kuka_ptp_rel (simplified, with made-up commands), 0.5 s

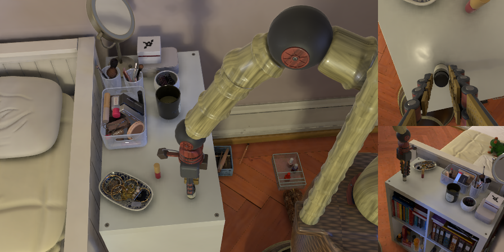R joints -79 23 41 93 -1 22 170, 129 501 71, 0 0 -100, 100 0 0, 26. Torso joints 266. Camera -471 441 1192, 59 6 -80, 10 -99 -1

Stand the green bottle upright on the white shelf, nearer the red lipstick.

GRIP(31.9)
